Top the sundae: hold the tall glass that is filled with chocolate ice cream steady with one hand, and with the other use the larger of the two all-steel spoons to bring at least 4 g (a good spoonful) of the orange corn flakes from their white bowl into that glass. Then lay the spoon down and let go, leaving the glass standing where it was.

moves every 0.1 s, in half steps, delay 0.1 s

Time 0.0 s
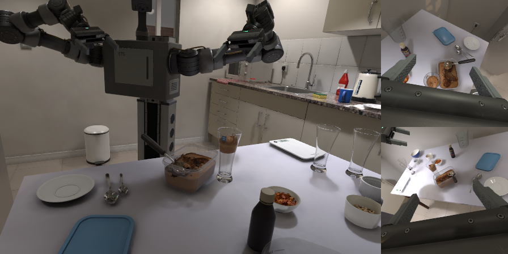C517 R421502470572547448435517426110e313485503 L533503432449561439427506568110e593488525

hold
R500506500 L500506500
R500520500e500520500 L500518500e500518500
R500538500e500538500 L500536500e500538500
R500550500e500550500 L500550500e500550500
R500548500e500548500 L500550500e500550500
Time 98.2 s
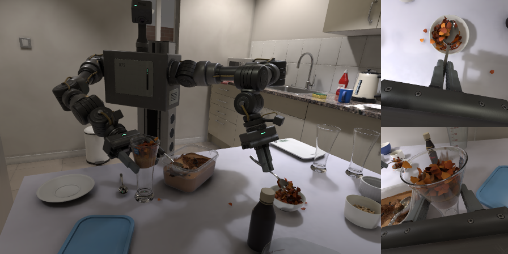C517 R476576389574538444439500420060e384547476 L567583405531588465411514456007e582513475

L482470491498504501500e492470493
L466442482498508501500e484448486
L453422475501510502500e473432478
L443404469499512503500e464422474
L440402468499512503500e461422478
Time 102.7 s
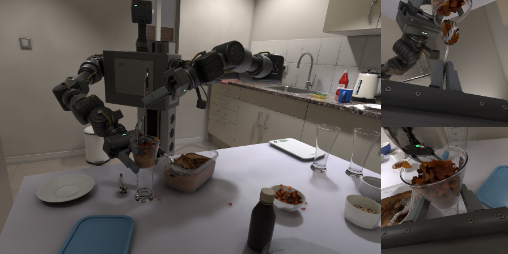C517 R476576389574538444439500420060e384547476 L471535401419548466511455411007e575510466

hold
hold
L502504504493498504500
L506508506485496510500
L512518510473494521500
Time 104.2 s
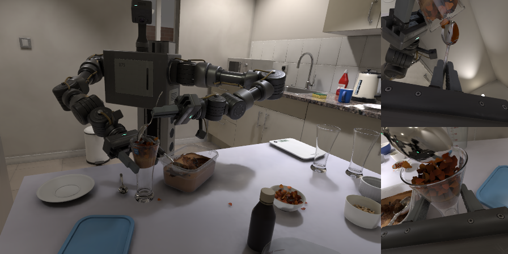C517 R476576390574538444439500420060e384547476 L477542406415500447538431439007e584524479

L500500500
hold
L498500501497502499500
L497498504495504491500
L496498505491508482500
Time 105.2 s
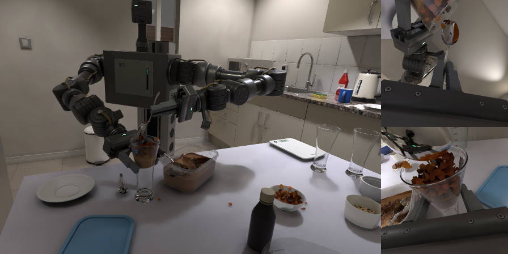C517 R476576389574538444439500420060e384547476 L475542408412520457506415448007e584521479

L505496513472522438500
L544494515479506457500
L587492515491488478500
L617492515496476493500
L624490516499472498500
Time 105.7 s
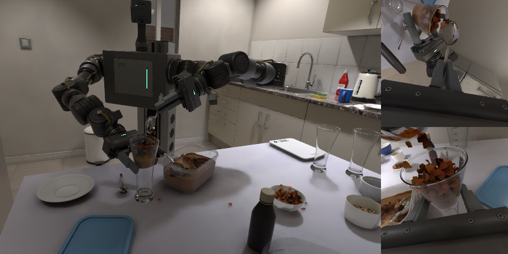C517 R476576389574537444440500420060e384547476 L482540411422547459466413465007e585517479

L621492515500472500500
L620490513499472503500e528554587
L622492512499472503500e521558586
L625494513499472503500
L623504510500472500500
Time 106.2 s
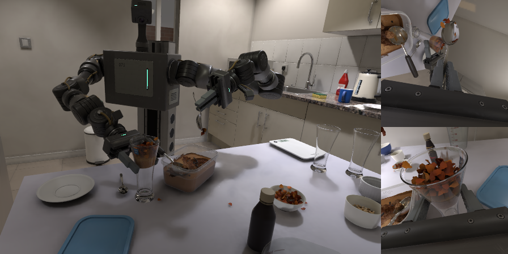C517 R476576390574537444439500420060e384547476 L512538415434546441474412460007e593530501

L621518502500472500500
L613540492499472503500e502538563
L604558483499474503500e499540557
L588578474498478501500e496538543
L573590468500482500500e495528530
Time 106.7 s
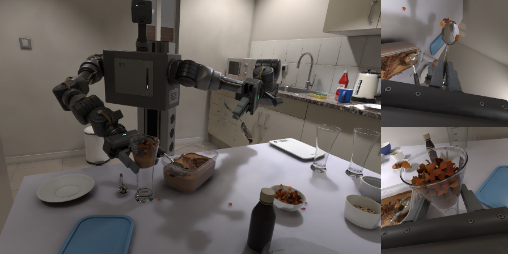C517 R476576390574538444439500420060e384547476 L540545414448545428485412455007e594539518

L559596462500484500500e495524516
L554600460500486500500e495522507
L549600460500486500500e495522498
L547592464498488501500e494520494
L535570472497490499500e496514493
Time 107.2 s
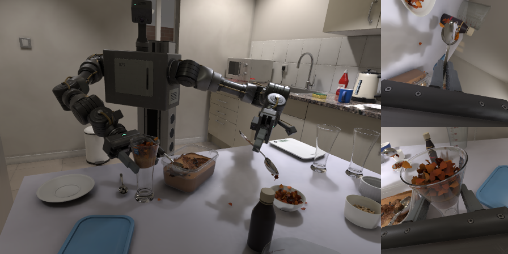C517 R476576390574538444439500420060e384547476 L556568405457545422492412454007e592545521

L522546482e497510490
L509522491
L501506497500498500500
hold
hold
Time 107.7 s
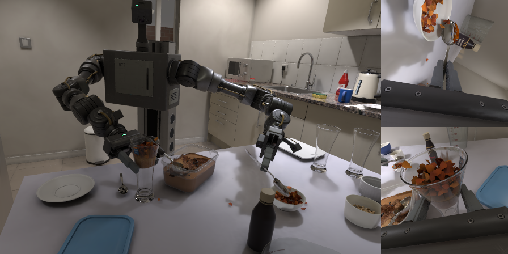C517 R476576389574538444439500420060e384547476 L561579401461545419493411454007e592548520

hold
L500498500
hold
hold
L500498500
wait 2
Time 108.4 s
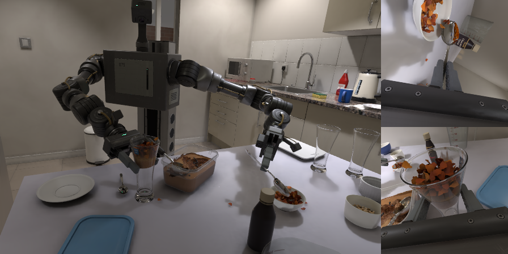C517 R476576389574538444439500420060e384547476 L561579401461545419494411454007e592548520

L500498500
hold
L500502500
L498508501
L498520501499500503500
L498534501497498504500
L507540505497498504500
L520536512
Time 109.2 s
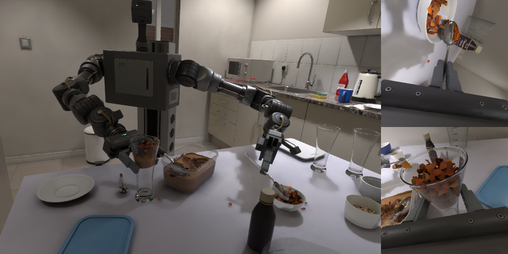C517 R476576390574538444439500420060e384547476 L561583401461544419495411455007e591549520

L530524523503504494500
L534510530509508484500e507476510
L532502522515512472500e512456489
L529500498517514468500
L515500494516516467500
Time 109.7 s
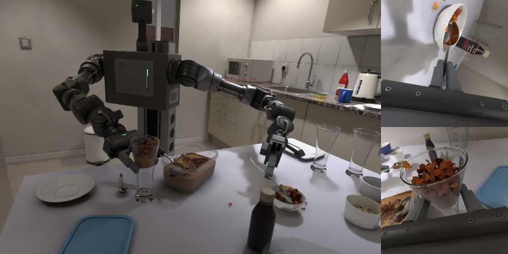C517 R476576390574538444439500420060e384547476 L568588406462551423485414451007e592546522

L499498512515516465500
L497498520515516465500
L509496500516514467500
L510498490515514469500
L498500505515512472500
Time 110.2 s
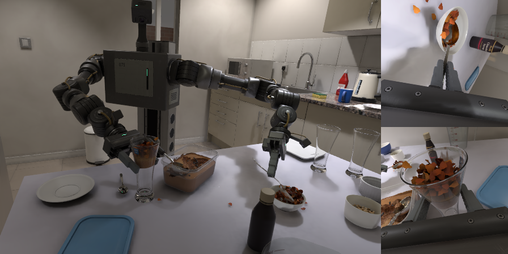C517 R476576390574538444439500420060e384547476 L570588407470570435456430444007e594535513

L494500514513512473500
L504498498511510474500
L505498488512510476500
L497500506512510476500
L496500514511510474500
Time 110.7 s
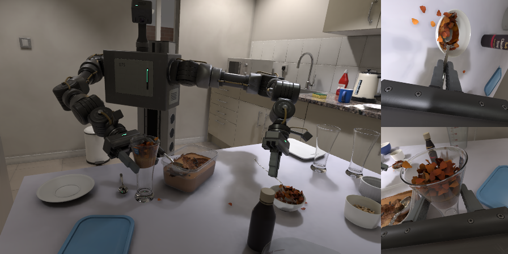C517 R476576390574538444439500420060e384547476 L571588406481582447436448443007e593528503

L505500497511512474500
L508500489514512470500
L497504506516514467500
L491506514516514462500
L502506495516514462500
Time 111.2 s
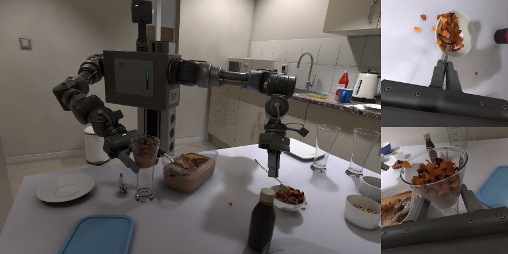C517 R476576389574538444439500420060e384547476 L571589406497590458421472445007e591524494

L507502483516514462500
L501498493515514460500
L490488507508512464500
Re498500501 L485478506501508472500e483474468
L487472500499506480500e483464477
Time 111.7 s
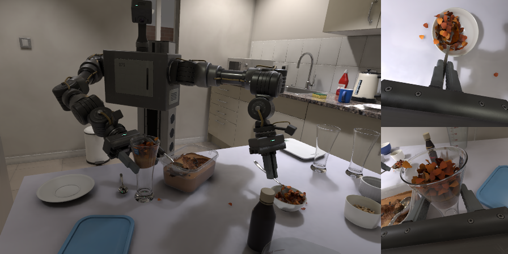C517 R476576389574538444439500420060e384547476 L570589406522592468411505454007e585520480

L491468496497502486500e486456482
L494472497495500491500e494470492
L496484500e496484497
hold
hold
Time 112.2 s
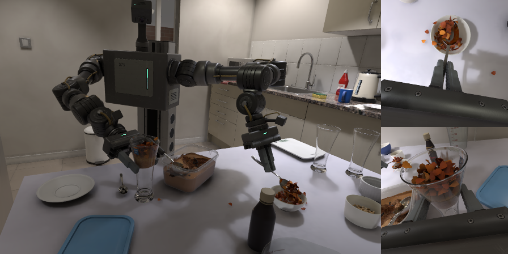C517 R476576389574537444439500420060e384547476 L568583406531588465411513456007e583513476

L500498500
hold
hold
L492486498500502500500
L482472491500504500500e489472488
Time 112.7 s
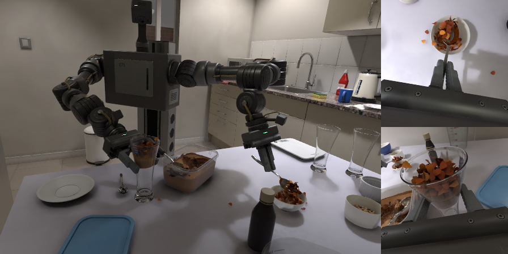C517 R476576389574538444439500420060e384547476 L568583406531588465411513456007e583513476

L465444480499508498500e481446481
L452422473497510499500e472428477
L443406469498512501500e464420474
L441404470500512500500e458416477
L435406471500512500500e453420475
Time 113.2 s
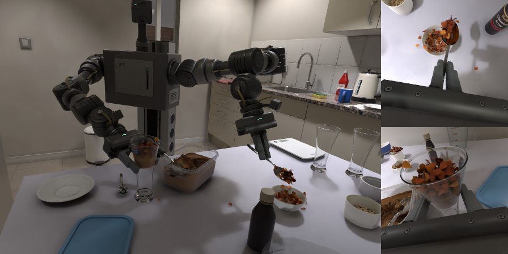C517 R476576389574537444439500420060e384546476 L560569401529588462409513461007e577500472

L428410475498514501500e453428480
L414420482498518501500e455434483
L404434494498522501500
L392452505498524501500
L386472515498524501500
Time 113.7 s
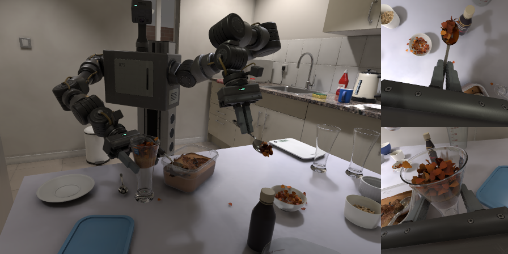C517 R476576389574537444439500420060e384547476 L541549395523588458404513474007e566483467

L383488526498526501500
L383498531497526504500e459470483
L383506535497526504500e454470481
L385508534499526503500e448470478
L383508535498526501500e441472475
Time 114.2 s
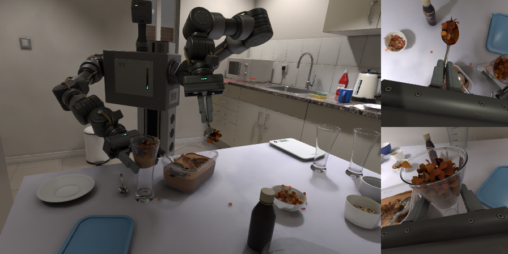C517 R476576389574537444439500420060e384547476 L513545401513587452401511494007e556475462

L385508534498526501500e437472475
L392506535498524501500e436474477
L405504530499520503500e442480481
L418502525504516507500e456488485
L434500517511510512500e476496490
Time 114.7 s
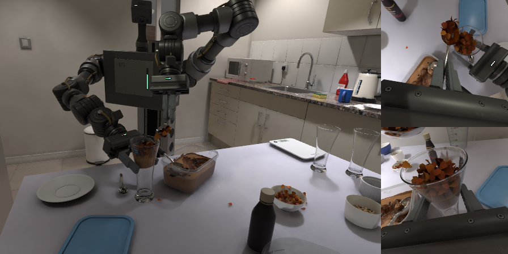C517 R476576389574537444439500420060e384547476 L486547409502586450402511514007e540468456

L456492507524496524500
L476486497538484534500
L489480492547478541500
L493478490549478542500
L490476490548476543500
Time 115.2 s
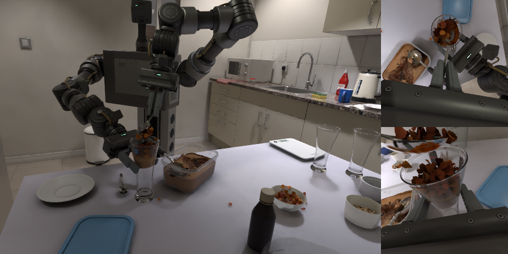C517 R476576390574538444439500421060e384547476 L476545410485594470401487510007e542471455

L488476490546474544500
L488480490541470544500
L494484492535464545500
L494488492530458543500e558556512
L496490493527454542500
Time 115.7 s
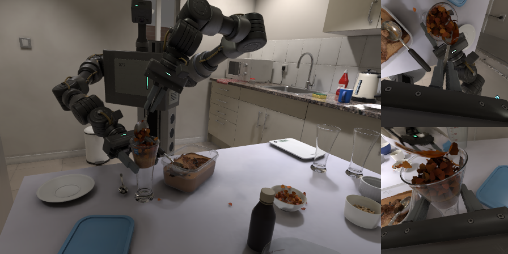C517 R476576389574538444439500420060e384546476 L473540407454589496414454476007e552482454

L494490494527454542500
L495488491527454542500
L497488490525454543500
L499488489525454543500
L501492493520456546500
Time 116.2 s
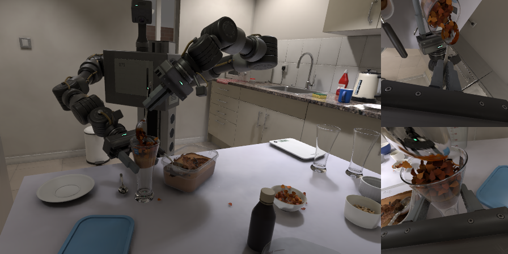C517 R476576389574538444439500420060e384546476 L472538405427568491451439437007e566498459

L503498494513458550500
L507506501500460555500
L512512505489462556500
L514514509482464552500
L515514508482466548500
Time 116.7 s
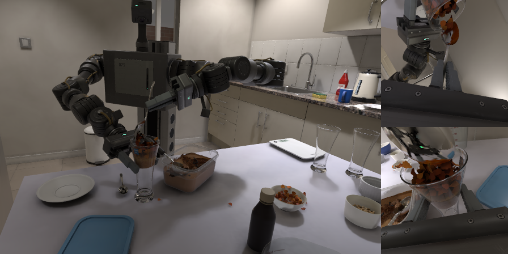C517 R476576389574538444439500420060e384546476 L474538404412534466503434425007e580516472

L513510507487474539500
L510508506492482527500
L505502504494492514500
hold
hold
